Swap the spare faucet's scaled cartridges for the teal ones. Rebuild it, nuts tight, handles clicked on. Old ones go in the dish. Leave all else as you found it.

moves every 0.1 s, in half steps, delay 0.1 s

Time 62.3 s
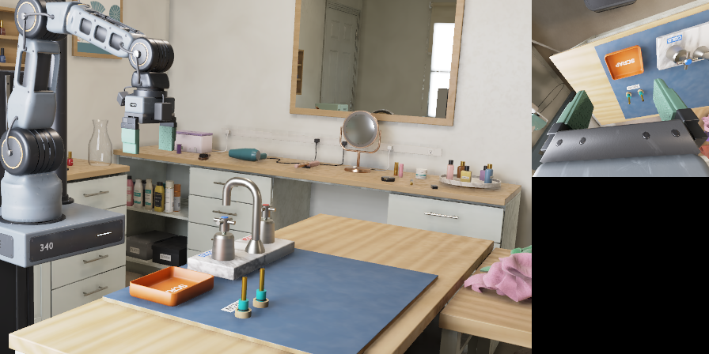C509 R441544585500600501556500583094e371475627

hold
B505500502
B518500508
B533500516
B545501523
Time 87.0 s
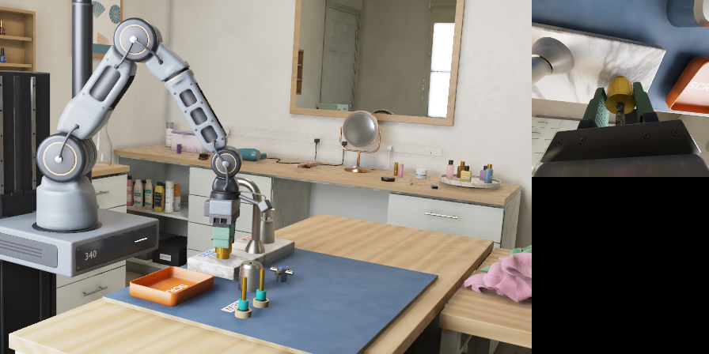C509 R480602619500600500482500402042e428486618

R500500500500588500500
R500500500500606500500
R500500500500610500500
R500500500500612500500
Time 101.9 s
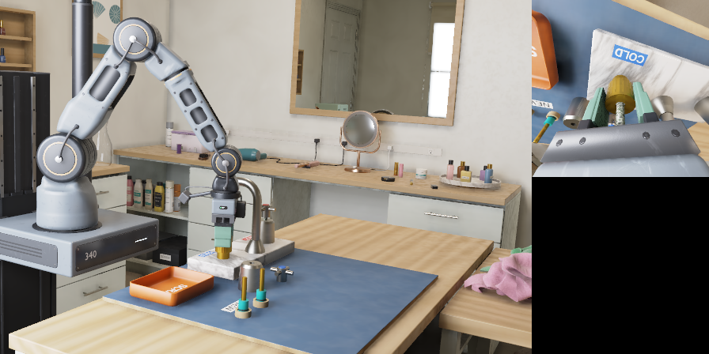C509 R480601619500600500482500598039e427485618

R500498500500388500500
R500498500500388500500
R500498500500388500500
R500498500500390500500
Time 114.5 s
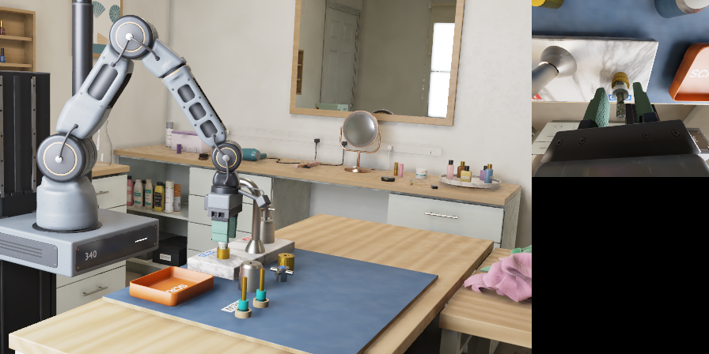C509 R480600619500600500471500404038e427485618

R500508500
hold
hold
R500500500
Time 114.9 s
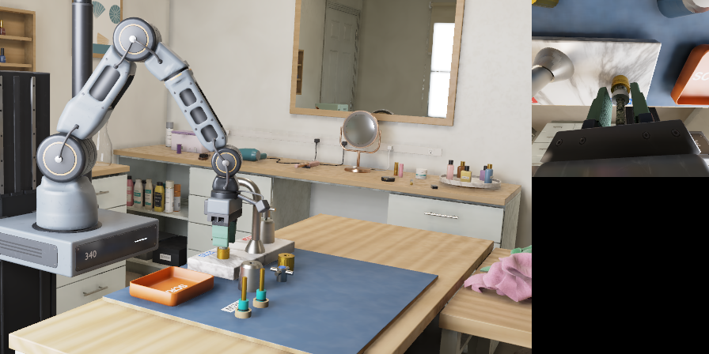C509 R480601619500600500471500404024e427485618

hold
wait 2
R500484500
R500464500
R500440500
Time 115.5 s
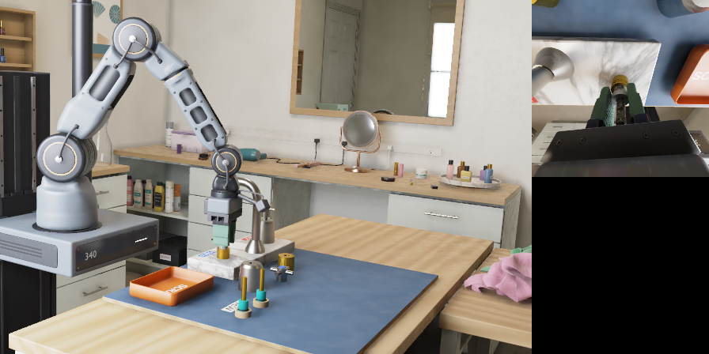C509 R480599619500600500471500404023e425484618

R501426498
R506428486500506500500
R511440468500512500500
R523472441500514500500
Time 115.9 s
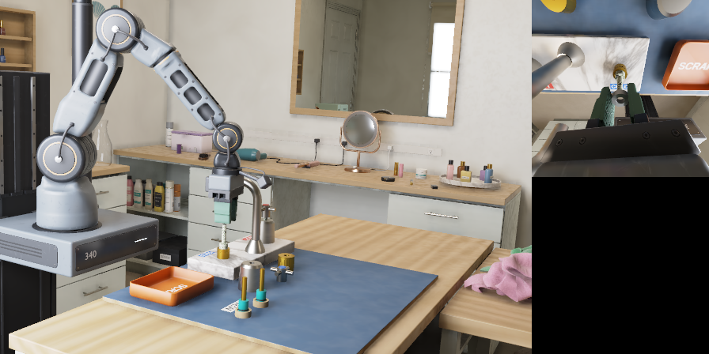C509 R481584617500600500468500405023e416480617

R533498420498516501500
R538518410498518501500
R538524408500518500500
R535526406500518500500
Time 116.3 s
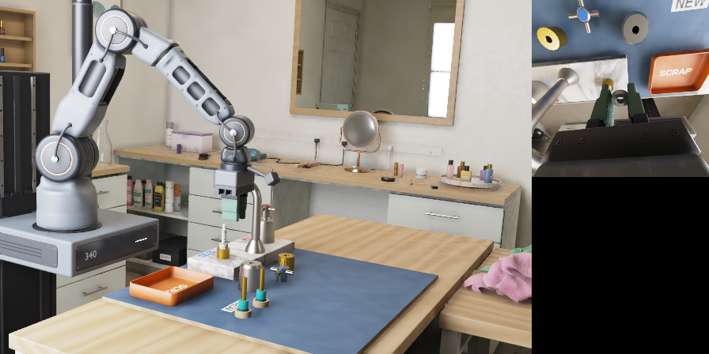C509 R488584600500600500457500410023e423484611

R535526406498518499500
R538526408498518499500
R538526408500516500500
R536526410500516500500
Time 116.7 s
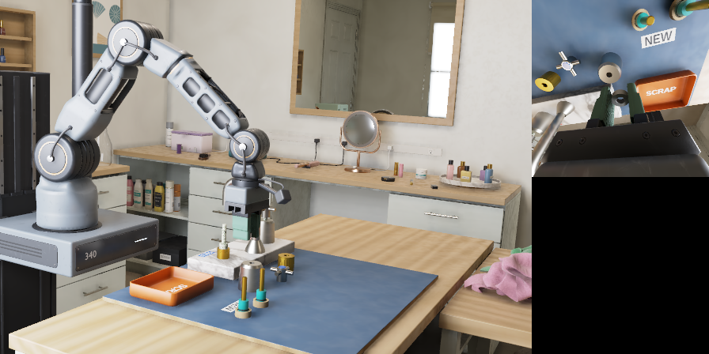C509 R496589580500600500445500416023e433491601

R534524415498516499500
R527518436498512499500
R519514457500508500500
R508506479500504500500
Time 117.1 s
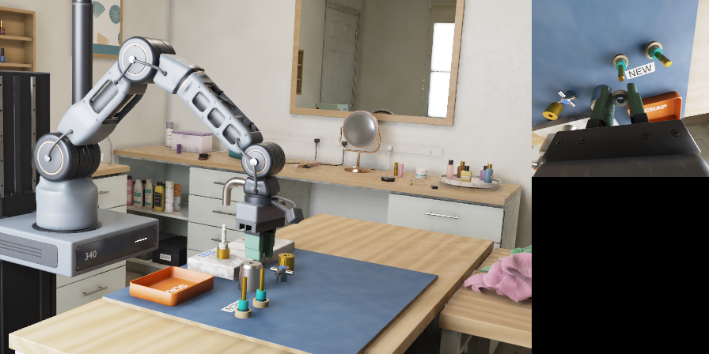C509 R502593564500600500437500422023e439499593

R502502493
hold
hold
hold
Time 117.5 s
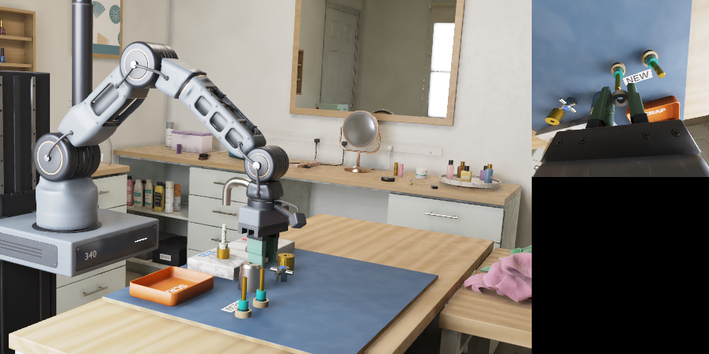C509 R503594562500600500436500423023e439499593

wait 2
R502518506
R503538510
R502552508
R501554502
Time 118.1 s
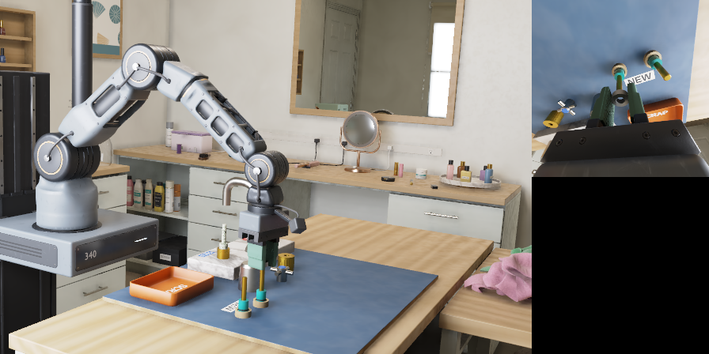C509 R503599563499600500436500423023e441502592

R500552500
R500544500
R500526500
hold
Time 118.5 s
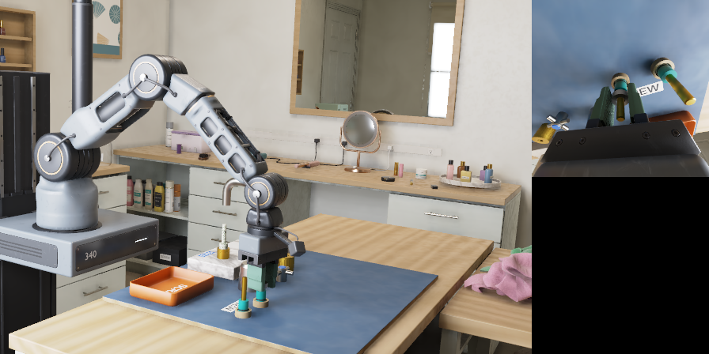C509 R503610563499600500436500423023e445507591

hold
R500502500500502500514
hold
hold
